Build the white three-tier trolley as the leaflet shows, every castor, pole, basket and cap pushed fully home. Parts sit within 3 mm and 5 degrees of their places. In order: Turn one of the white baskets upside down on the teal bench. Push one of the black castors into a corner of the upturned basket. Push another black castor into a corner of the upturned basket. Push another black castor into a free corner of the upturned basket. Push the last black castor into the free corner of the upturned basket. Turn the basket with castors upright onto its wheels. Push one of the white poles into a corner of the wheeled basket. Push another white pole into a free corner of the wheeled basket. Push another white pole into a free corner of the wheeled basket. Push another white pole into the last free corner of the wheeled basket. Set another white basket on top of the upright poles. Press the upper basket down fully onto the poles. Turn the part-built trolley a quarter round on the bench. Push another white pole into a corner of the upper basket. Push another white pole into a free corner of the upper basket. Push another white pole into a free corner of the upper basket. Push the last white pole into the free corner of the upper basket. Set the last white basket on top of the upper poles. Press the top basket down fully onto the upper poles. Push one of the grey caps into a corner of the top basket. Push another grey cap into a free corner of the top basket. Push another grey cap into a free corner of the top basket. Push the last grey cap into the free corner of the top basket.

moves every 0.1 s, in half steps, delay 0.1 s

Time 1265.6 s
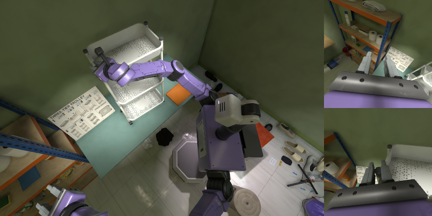C564 R416626369422534552552491585021e512655384 L409623240413541528531500595038e516656203

R499532502
R498536503
R495538504
R492536504
hold
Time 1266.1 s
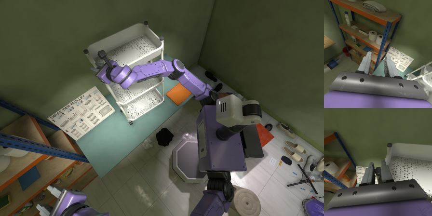C564 R418629368421532552552491585021e512656388 L410623239413541528531500595038e516656203

hold
hold
hold
R487524505e492512501
R487526505
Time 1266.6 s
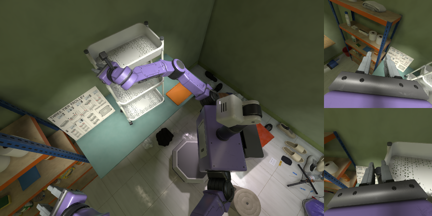C564 R418630368421532552552492585021e513657388 L410623239413541528531500595038e516657203

R487528505
R487530505
hold
hold
hold
